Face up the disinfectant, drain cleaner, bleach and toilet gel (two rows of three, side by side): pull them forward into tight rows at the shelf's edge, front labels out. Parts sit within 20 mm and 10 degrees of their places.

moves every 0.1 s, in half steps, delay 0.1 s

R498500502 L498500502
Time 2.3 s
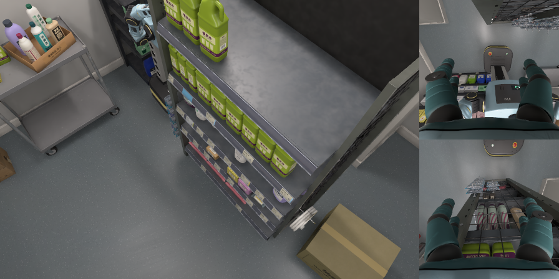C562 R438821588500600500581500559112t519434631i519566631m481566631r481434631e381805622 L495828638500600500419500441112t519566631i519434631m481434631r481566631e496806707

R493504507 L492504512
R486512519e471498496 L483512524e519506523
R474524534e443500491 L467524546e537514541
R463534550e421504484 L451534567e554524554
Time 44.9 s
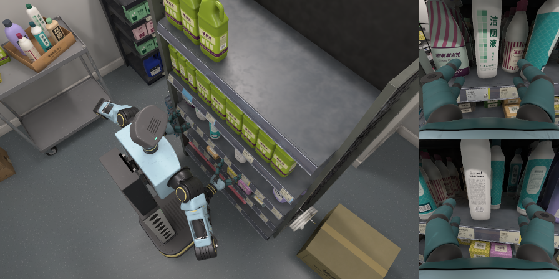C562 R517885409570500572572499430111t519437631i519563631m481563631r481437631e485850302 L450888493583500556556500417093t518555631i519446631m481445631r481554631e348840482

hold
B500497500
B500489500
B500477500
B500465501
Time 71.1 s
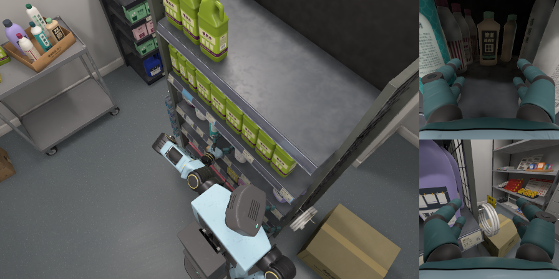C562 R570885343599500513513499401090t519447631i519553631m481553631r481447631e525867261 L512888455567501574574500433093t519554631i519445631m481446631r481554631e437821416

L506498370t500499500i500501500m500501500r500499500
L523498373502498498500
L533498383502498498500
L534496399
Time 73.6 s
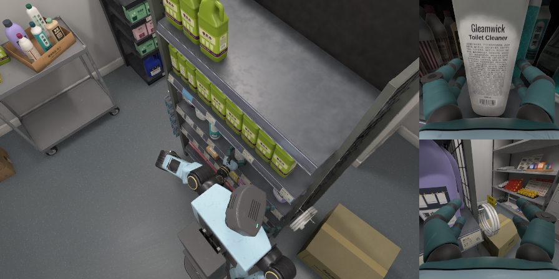C562 R570885343599500514514499401090t519447631i519553631m481553631r481447631e525867261 L534888438565500576576500435090t519553631i519447631m481447631r481553631e437842404

L502498498
Lt500488500i500513500m500512500r500488500
Li500511500m500512500r500488500
Lt500495500i500508500m500507500r500493500
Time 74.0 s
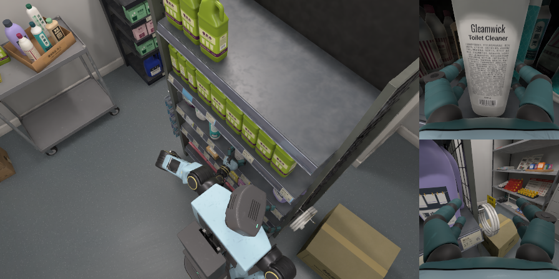C562 R570885343599500514514499401090t519447631i519553631m481553631r481447631e525867262 L534888439565500576576500435069t519542631i519457631m481456631r481543631e437842404

Lt500485499i500522498m500521498r500479498
Lt500475496i500536493m500535493r500466493
Lt500474495i500538491m500538491r500463491
L500496498
L500492498
L500488498i500538491
hold
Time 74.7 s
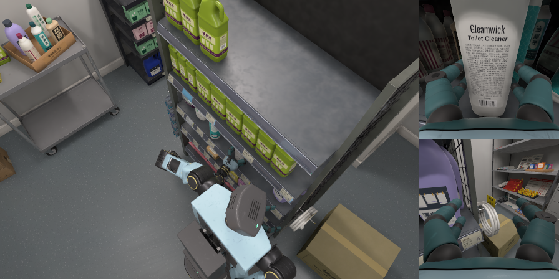C562 R570885343599500514514499401090t519447631i519553631m481553631r481447631e525867262 L534888439566500576576500434065t519540631i519459631m481458631r481540631e437842404

hold
hold
hold
hold
L504496511500502500500
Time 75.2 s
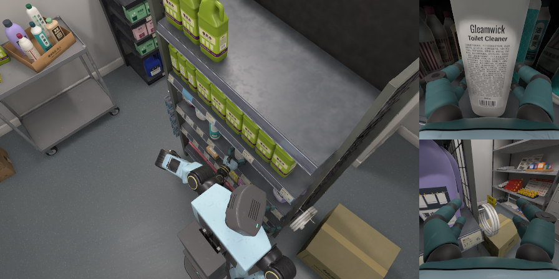C562 R570885343599500514514499401090t519447631i519553631m481553631r481447631e525867261 L534887439565500576576500435065t519540631i519459631m481458631r481540631e437841405

L512496526500504500500
L518496547500508500500
L526496566500512500500
L532496587500514500500
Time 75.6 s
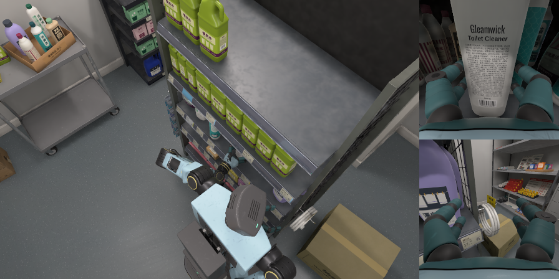C562 R570885343599500514514499401090t519447631i519553631m481553631r481447631e525867261 L536887443568500574574500432065t519540631i519459631m481458631r481540631e438841406

L537496601500516500500
L536496605500516500500
L535494599500516502500
L530494586500514502500
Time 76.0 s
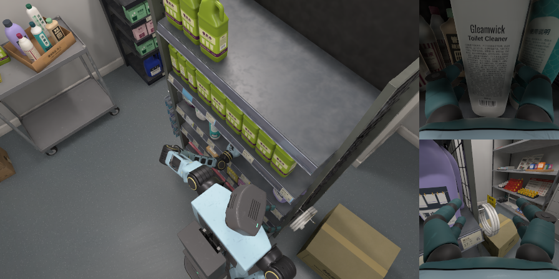C562 R570885343599500514514499401090t519447631i519553631m481553631r481447631e525867261 L542887459574499567567500426065t519540631i519459631m481458631r481540631e441840410

L525496572500512502500
L520496555
L513496542500506500500
L507500525
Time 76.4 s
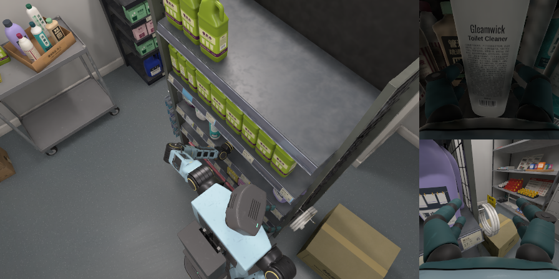C562 R570885343599500514514499401090t519447631i519553631m481553631r481447631e525867261 L546887471578500563563500422065t519540631i519459631m481458631r481540631e446841413

L504506511t500481497i500529494m500529495r500472495
L502508502t500494500i500510500m500510500r500491500
Lt500501500i500499500m500499500r500501500
Lt500503500i500497500m500497500r500503500
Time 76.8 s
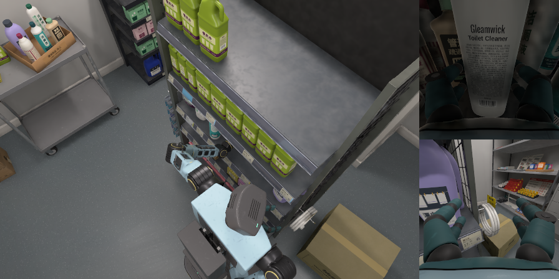C562 R570885343599500514514499401090t519447631i519553631m481553631r481447631e525867261 L547888473579500562562500421066t519541631i519458631m481458631r481541631e448843414

Lt500505500i500495500m500495500r500505500
Lt500512500i500489500m500489500r500511500
hold
Lt500506500i500494500m500495500r500506500
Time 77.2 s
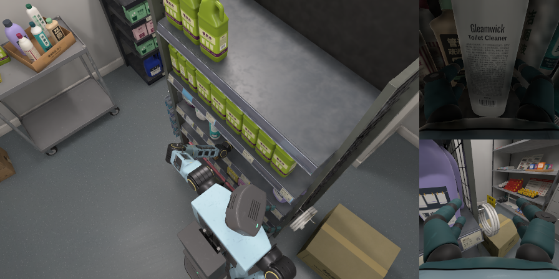C562 R570885343599500514514499401090t519447631i519553631m481553631r481447631e525867261 L547888473579500562562500421082t519549631i519451631m481450631r481548631e448843414

Li500499500
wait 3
L487498486
L474498473500502500500
L459498451
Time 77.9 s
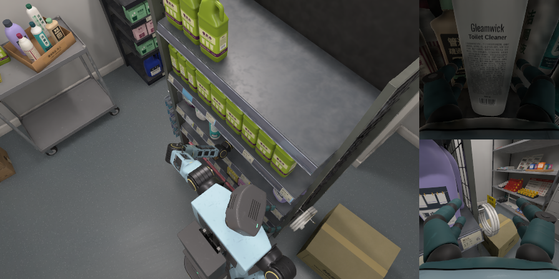C562 R570885343599500514514499401090t519447631i519553631m481553631r481447631e525867261 L546888472579500562562500421089t519553631i519447631m481447631r481552631e447843414

L451498429500504500500t500498500r500499500
L453498403500504500500t500495501i500506501m500506501r500494501e464452503
L461498381500506500500t500497500i500504500m500504500r500497500
L477498368500506500500t500492501i500511501m500511501r500490501
